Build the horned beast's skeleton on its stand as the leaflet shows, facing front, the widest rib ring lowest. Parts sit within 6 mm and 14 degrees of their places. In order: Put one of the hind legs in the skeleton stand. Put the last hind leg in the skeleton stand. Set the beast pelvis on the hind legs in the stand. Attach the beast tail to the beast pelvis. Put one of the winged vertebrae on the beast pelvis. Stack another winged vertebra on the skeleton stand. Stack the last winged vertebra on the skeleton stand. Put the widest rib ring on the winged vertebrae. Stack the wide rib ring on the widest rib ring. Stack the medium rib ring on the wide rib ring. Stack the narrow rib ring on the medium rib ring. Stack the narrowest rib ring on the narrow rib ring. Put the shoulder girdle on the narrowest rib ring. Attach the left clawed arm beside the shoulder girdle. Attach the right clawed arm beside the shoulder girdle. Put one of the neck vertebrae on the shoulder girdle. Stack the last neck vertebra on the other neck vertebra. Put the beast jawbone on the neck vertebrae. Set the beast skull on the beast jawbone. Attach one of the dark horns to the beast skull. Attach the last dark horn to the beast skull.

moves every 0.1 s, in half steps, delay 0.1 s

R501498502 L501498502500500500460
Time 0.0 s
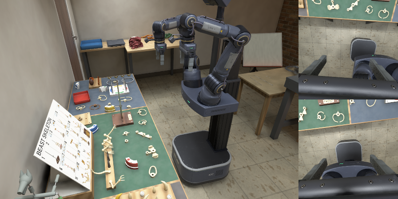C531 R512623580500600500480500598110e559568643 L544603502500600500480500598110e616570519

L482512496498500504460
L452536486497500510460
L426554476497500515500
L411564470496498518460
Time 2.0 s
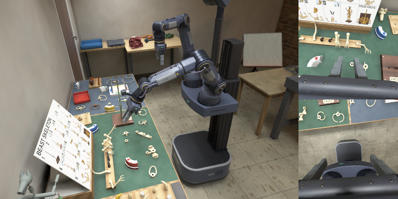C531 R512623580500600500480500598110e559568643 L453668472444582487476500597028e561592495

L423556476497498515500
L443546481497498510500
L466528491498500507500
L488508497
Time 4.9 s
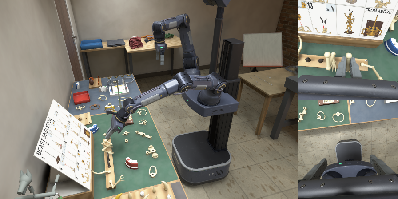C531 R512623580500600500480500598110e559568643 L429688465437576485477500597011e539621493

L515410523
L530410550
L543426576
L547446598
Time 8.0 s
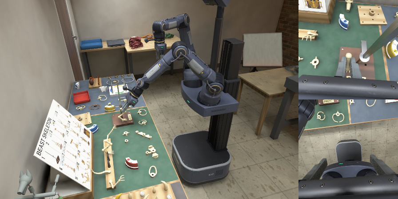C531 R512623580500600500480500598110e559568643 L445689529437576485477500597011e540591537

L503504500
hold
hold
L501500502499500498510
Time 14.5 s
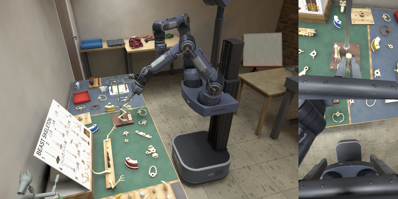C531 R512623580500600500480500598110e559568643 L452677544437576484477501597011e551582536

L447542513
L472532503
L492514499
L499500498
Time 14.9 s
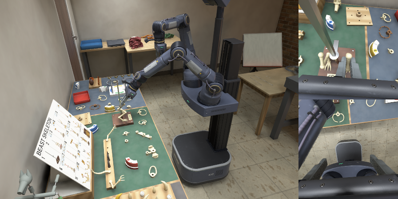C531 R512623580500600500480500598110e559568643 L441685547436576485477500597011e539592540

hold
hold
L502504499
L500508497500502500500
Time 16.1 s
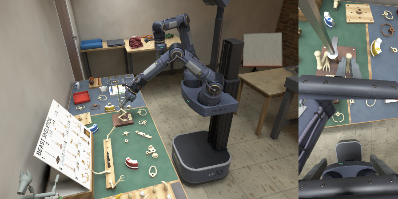C531 R512623580500600500480500598110e559568643 L441690547436576486478500597011e537595542

R507496588 L503500500500500500510
R507494618 L503500500500500500509
R508494625
R509494624 L510490503
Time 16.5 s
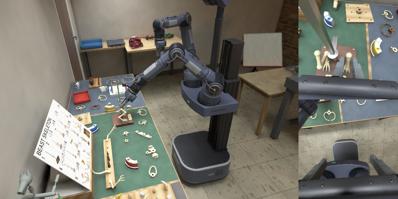C531 R513622599500600500480500598110e565568655 L441690547436576486478500597021e537595542

R510492628 L522478499500498500500
R510492626 L543474474498490501500
R509494627 L561482445498480501516e536462505
R509494627 L571494418500472500500e535468506
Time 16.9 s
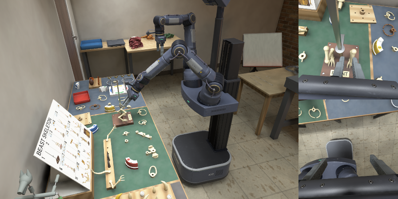C531 R515621627500600499479501598110e577571672 L447687543437575482473500596020e541590543

R510494626 L573508399500468500500e525476513
R508494625 L573514391500466500500e516486518
R507494621 L570516391500464500500e509494518
R508494610 L570518391498464501500e502500516
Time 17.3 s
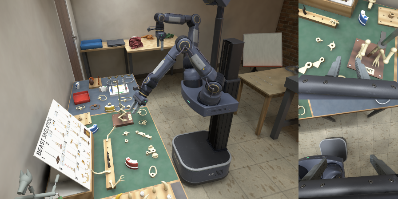C531 R517620655500600499479501598110e588575681 L463688521443575467450500587036e547585546

R508494592 L571518393498466501500e496504511
R504496555 L573518391500464500500e491508504
L573518389500464500500e488510494
L573518391498464501500
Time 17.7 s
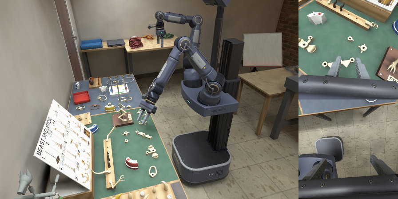C531 R518620672500600499479501598110e593578684 L478692497454575453429500570036e546585548

L575518390498464501500
L571518393500466500500
L570520394500466500500
L547526416498476501500
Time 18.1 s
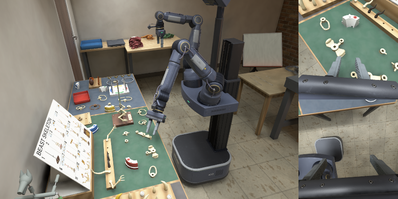C531 R518620672500600500480500598110e593577684 L494696473467575442413500549036e543588541

L522528443498486501500
R503498500 L507518470500494500500
L504506489
hold
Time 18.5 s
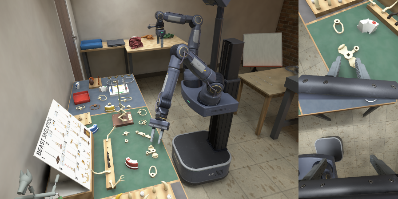C531 R518620671500600500480500598110e593577684 L498701462473574439409500541036e540592533

hold
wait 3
R504498499
hold
hold
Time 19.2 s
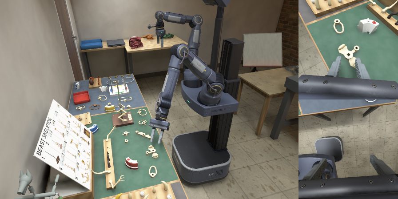C531 R518620671500600500480500598110e593578684 L498701462473574439409500541036e540592533

R502498499
hold
L496508491
L489526476
L484538467e472540473
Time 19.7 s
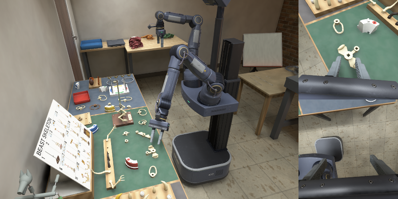C531 R518619671500600500480500598110e593578684 L497703461473574439409500541036e539593532

L485540464e473540471
L489530476e485528471
L496516485e496514475
Le502504486
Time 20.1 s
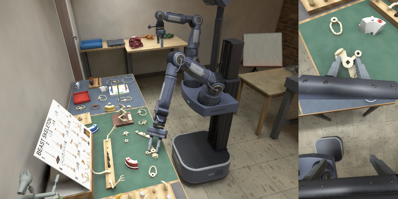C531 R518619671500600500480500598110e593577684 L494711455473574439409500541036e534601526

L500498497
hold
hold
L501498502500500500465
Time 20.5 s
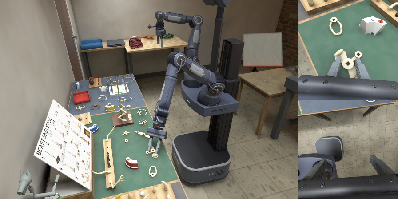C531 R518619671500600500480500598110e593578684 L494711454473574439409500541036e534601524

hold
hold
hold
hold
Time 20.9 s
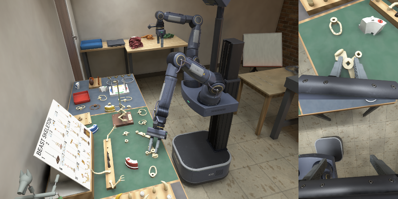C531 R518619671500600500480500598110e593578684 L494711454473574439409500541027e534601524

hold
L502484503e510488500
L503458513e523466507
L503436530e534450524
L503422550500502500500
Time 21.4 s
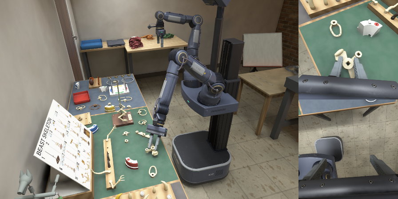C531 R518619671500600500480500598110e593578684 L494705456473574439409500541027e537597525

L503420563500504500500
L502418572500504500500
L501424574
L501422577500504500500
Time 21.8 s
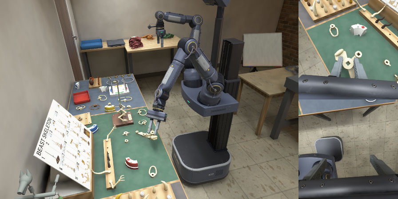C531 R518619671500600500480500598110e593578684 L494687471471574440410500543027e550583530

L502432569
L502440559500504500500
L501460537
L501482514
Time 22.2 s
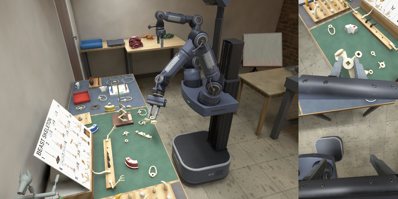C531 R518619671500600500480500598110e593577684 L494673485469574441411500546027e565574531

hold
hold
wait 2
B501500500
B507499500
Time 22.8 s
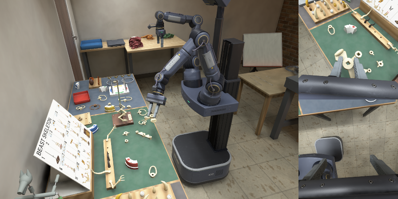C531 R518619671500600500480500598110e593577684 L494672486469574440411500546027e567573531

B519498501
B533496502
L494502499 B545495503
B554494504
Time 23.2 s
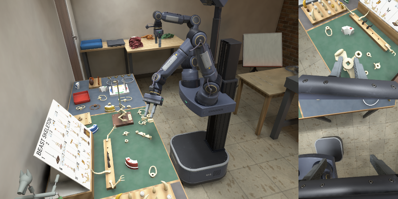C531 R511619670500600500479500598110e585577683 L487672485469574440411500545027e559573530

B558494504
B559494503
B558494503
B553494503
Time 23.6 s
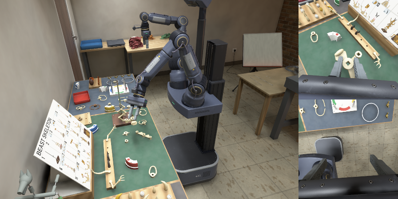C531 R484619667500600500478500598110e559577680 L463672481470574440410500544027e535573527

B544495503
B534496502
B520498501
hold
